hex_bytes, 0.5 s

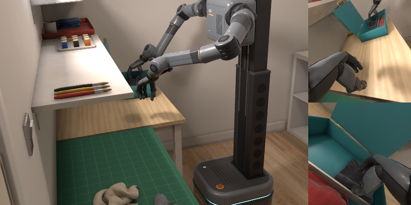R -175 743 2286, -8 100 1, -99 -8 -11, 43, tips 17 14 124, 26 73 125, 6 74 125, -15 74 121. L -68 662 1703, 1 100 1, 70 0 -71, 35, tips 17 -21 124, 26 -72 125, 6 -72 125, -15 -73 121. Base. Camera 1581, -2 38 93, 100 6 0

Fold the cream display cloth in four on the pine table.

82B80A64E80580D7F49DE7FC84C7FE8037F68008008008007FD7F08017FB80F7FA8047FD7C0A168008008008008008008008008007FF7F4801800800800
